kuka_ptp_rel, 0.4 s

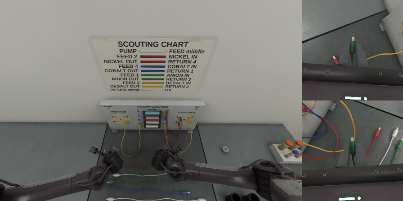R joints 31 30 -91 96 24 -96 118, 401 -142 122, 41 -49 -77, -84 -54 -10, 12. L joints 20 47 -81 105 34 -79 109, 400 239 121, 46 40 -79, 83 -51 22, 12. Torso joints 942. Base. Head 0 48. Camera 134 1 852, 67 0 -75, 0 -100 0

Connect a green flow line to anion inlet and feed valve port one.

R: PTP_REL {A1 7.62, A2 -1.64, A3 -6.67, A4 3.74, A5 -4.51, A6 8.25, A7 -4.11}
R: GRIP(0.1)
L: PTP_REL {A1 -2.71, A2 13.97, A3 3.45, A4 7.94, A5 -8.76, A6 24.55, A7 -1.78}
L: GRIP(0.4)
